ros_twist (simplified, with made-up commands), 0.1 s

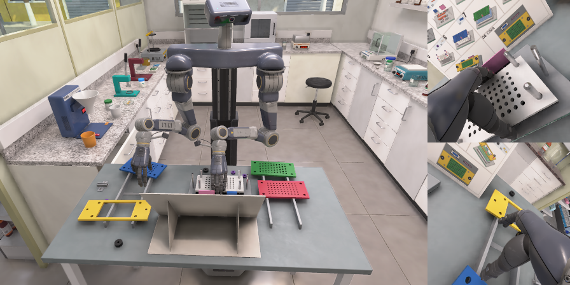R 335 -356 89, 0 0 -100, 100 -5 0, 96, tips 15 -10 124, 23 104 125, 6 105 125, -10 40 66, -21 39 60. L 334 -40 43, 5 1 -100, -100 3 -5, 96, tips 15 13 122, 20 -111 120, 4 -108 125, -13 -110 121, -28 -103 103. Base. Camera 1283 -4 854, -85 -4 -52, -3 100 -2

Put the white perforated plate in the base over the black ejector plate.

right_twist: {linear: {x: 0.028, y: -0.074, z: -0.020}, angular: {x: -0.07, y: -0.03, z: -0.59}}
right_gripper: {position: 0.093}
right_thumb: {thumb_x: 0.001, thumb_y: -0.023, thumb_z: -0.005}
right_index: {index_x: -0.001, index_y: 0.011, index_z: -0.003}
right_middle: {middle_x: 0.000, middle_y: -0.024, middle_z: 0.000}
right_ring: {ring_x: 0.000, ring_y: 0.000, ring_z: 0.000}
right_little: {little_x: 0.000, little_y: 0.000, little_z: 0.010}
left_twist: {linear: {x: 0.000, y: 0.000, z: 0.000}, angular: {x: 0.00, y: 0.00, z: 0.00}}
left_gripper: {position: 0.096}
left_thumb: {thumb_x: 0.002, thumb_y: 0.022, thumb_z: -0.001}
left_index: {index_x: 0.002, index_y: -0.020, index_z: -0.004}
left_middle: {middle_x: 0.003, middle_y: -0.020, middle_z: -0.003}
left_ring: {ring_x: 0.002, ring_y: -0.019, ring_z: -0.005}
left_little: {little_x: 0.000, little_y: -0.010, little_z: 0.000}
cmd_vel: {linear: {x: 0.000, y: 0.000}, angular: {z: 0.00}}
